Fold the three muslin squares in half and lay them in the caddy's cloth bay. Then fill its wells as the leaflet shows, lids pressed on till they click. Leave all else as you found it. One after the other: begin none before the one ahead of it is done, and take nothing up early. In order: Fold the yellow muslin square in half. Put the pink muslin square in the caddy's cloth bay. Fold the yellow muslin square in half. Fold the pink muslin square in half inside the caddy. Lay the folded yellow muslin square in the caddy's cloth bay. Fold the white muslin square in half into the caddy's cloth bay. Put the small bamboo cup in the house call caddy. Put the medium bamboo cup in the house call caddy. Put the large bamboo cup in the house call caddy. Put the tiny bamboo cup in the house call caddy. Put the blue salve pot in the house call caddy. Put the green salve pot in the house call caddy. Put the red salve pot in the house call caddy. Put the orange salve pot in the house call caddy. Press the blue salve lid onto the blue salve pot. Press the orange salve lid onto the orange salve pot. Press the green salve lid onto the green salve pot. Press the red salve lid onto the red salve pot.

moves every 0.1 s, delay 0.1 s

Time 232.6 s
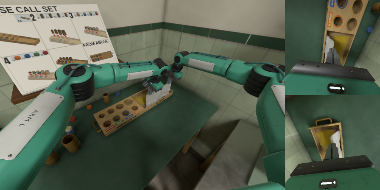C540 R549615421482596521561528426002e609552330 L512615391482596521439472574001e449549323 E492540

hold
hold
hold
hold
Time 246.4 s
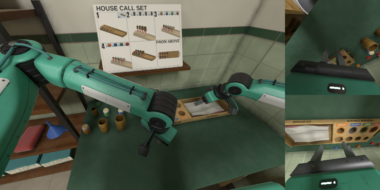C540 R585609362483588544407500462065e659556270 L515605308503599517423491564023e427532320 E492540

R524499484500505500500 B500500525
R523499484500505500500 B500500525
R522499484500505500500 B500500524
R521499484500505500500 B500500523
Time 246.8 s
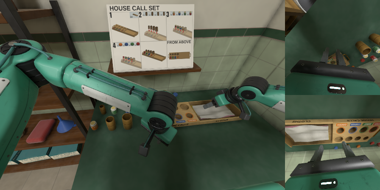C540 R596609356486588545405500470065e662561258 L515605308503599517423491564023e427532320 E492540

R520499483500505500500 B500500523
R520499483500504499500 B500500523
R519499484500504499500e500513478 B500500522
R518499484499504500500e500513478 B500500521
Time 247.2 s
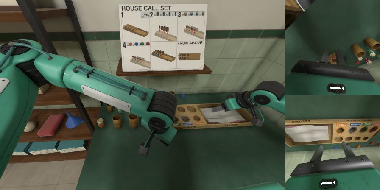C540 R605609350489588546403500476065e663566247 L515605308503599517423491564023e426532320 E492540

R517499485500504500500e499513478 B500500520
R517499485500504500500 B500500520
R516498485500504500500 B500500519
R515499485500504500500 B500500518
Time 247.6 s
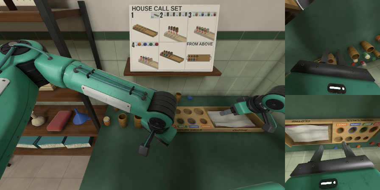C540 R612610344491588546402500481065e662572237 L515606308503599517423491564023e426532320 E492540

R514499485500504500500 B500500518
R513499486500503500500 B500500517
R512499487500503499500 B500500515
R511499487500503499500e496509487 B500500514
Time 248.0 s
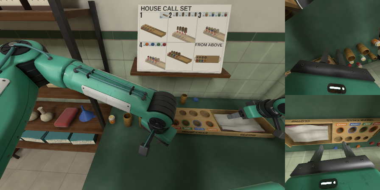C540 R619609338493588547401500486065e661576229 L515606308503599517423491564023e426532320 E492540

R510499488500503500500 B500500514
R509498489 B500500513
R508499490500502500500 B500500511
R507499491500502500500 B500500510
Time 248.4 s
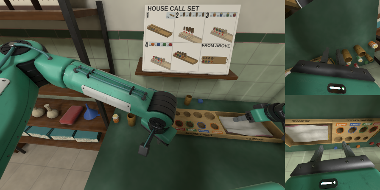C540 R623609334495588547401500490065e659579223 L515606308503599517423491564023e426532320 E492540

R506499491500502500500 B500500509
R506499492500502500500 B500500508
R505499493 B500500507
R504498495500501500500 B500500506
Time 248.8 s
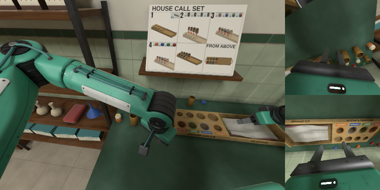C540 R626610331497588547400500493065e658581219 L515605308503599517423491564023e426532320 E492540

R503498495 B500500505
R502499496500501499500 B500500504
hold
hold
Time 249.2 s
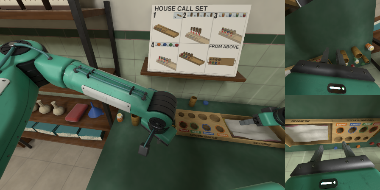C540 R627610329498588547400500494065e657581217 L515606308503599517423491564023e426532320 E492540

R499499498
hold
hold
R499498499
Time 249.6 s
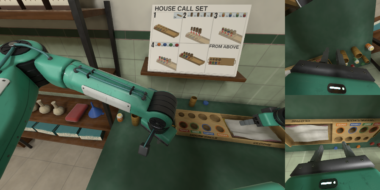C540 R627610329498588547400501494065e657581217 L515606308503599517423491564023e426532320 E492540

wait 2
R492501503501501500500 L478500500500499500500
R485503508 L456500501500498500500
R480503511502501500500 L444500502500497500500
R480503511502501500500 L444500502499497500500
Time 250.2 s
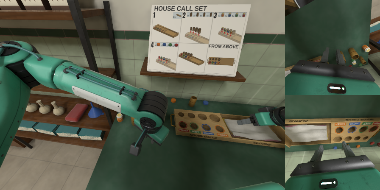C540 R624611331498588547400500495065e657580219 L506606308502599517423491563023e416532318 E492540

R482505510502501500500 L447501502499497500500e445502479
R483505510502501500500 L447501502499497500500
R483504510502502500500 L447500501500497500500
R482503510 L447500501500496501500
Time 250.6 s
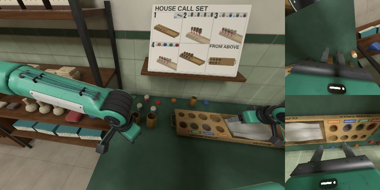C540 R617613336499587550400501497065e660577226 L484606310502599516420492559023e392533309 E492540

R481504510502501500500e503495522 L446501502500496501500
R482504511502501500500 L447501503499497500500
R483503510502501500500 L447500502499497500500e452508454
R482503510502501500500 L446500501500497500500e456509450
